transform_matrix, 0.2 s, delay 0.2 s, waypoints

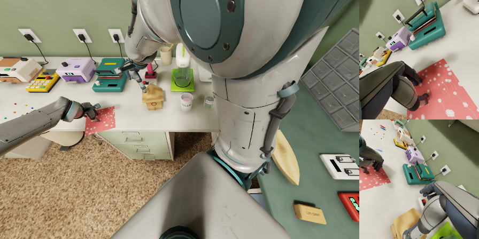R 548 -192 935, 0 0 -100, 100 0 0, 93, tips 15 -10 122, 21 103 119, 4 105 123, -13 105 119, -28 101 98. L 659 47 775, -1 1 -100, -98 19 1, 32, tips 18 -24 122, 21 -71 123, 4 -71 123, -12 -72 120, -28 -73 108. Camera 100 -47 1306, 40 -36 -84, -67 -74 0
right matrix: 0.001 1.000 0.001 0.548 1.000 -0.001 0.001 -0.192 0.001 0.001 -1.000 0.935; gripper: 0.093; thumb: 0.015 -0.010 0.122; index: 0.021 0.103 0.119; middle: 0.004 0.105 0.123; ring: -0.013 0.105 0.119; little: -0.028 0.101 0.098
left matrix: -0.188 -0.982 -0.006 0.659 -0.982 0.188 0.007 0.047 -0.006 0.007 -1.000 0.775; gripper: 0.032; thumb: 0.018 -0.024 0.122; index: 0.021 -0.071 0.123; middle: 0.004 -0.071 0.123; ring: -0.012 -0.072 0.120; little: -0.028 -0.073 0.108

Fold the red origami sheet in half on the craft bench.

right matrix: 0.001 1.000 0.000 0.549 1.000 -0.001 0.000 -0.192 0.000 0.000 -1.000 0.934
left matrix: -0.424 -0.906 -0.006 0.662 -0.906 0.424 0.007 0.056 -0.004 0.009 -1.000 0.771; gripper: 0.034; thumb: 0.013 -0.022 0.122; ring: -0.012 -0.073 0.120; little: -0.028 -0.074 0.108
